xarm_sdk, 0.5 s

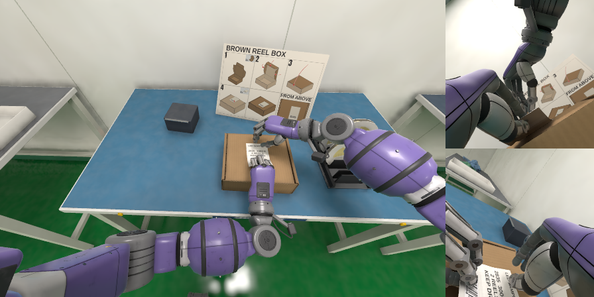R 530 -75 121, 17 37 -91, 38 83 41, 12, tips 15 33 124, 21 61 126, 4 61 125, -12 61 121. L 460 -80 97, 89 6 -45, -45 -1 -89, 0, tips 15 -40 123, 21 -51 125, 4 -52 125, -12 -47 121. Base. Camera 141 8 556, 62 7 -78, 11 -99 0
right.set_servo_cartesian([530.5, -75.4, 120.7, 155.9, 0.1, 155.1])
right.set_gripper_position(109)
right.move_thumb(15.4, 33.3, 123.9)
right.move_index(21.0, 60.7, 125.5)
right.move_middle(3.9, 60.6, 125.3)
right.move_ring(-12.3, 61.1, 121.2)
left.set_servo_cartesian([460.2, -79.8, 97.3, -116.9, 1.0, -86.7])
left.set_gripper_position(0)
left.move_thumb(15.4, -40.1, 123.4)
left.move_index(21.1, -51.5, 125.1)
left.move_middle(4.5, -51.6, 124.7)
left.move_ring(-12.0, -47.5, 121.2)
base.move(0.0, 0.0, 0.0)

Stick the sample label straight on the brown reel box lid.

right.set_servo_cartesian([529.2, -63.2, 87.7, 155.8, 0.0, 155.1])
right.set_gripper_position(107)
right.move_thumb(15.4, 33.1, 124.0)
right.move_index(21.0, 61.0, 125.2)
right.move_middle(3.9, 60.2, 124.8)
right.move_ring(-12.3, 61.1, 121.3)
left.set_servo_cartesian([460.3, -79.9, 96.4, -117.0, 1.0, -86.6])
left.move_thumb(16.9, -48.1, 120.5)
left.move_index(20.6, -46.9, 123.1)
left.move_middle(4.6, -48.1, 123.0)
left.move_ring(-11.9, -47.1, 121.1)
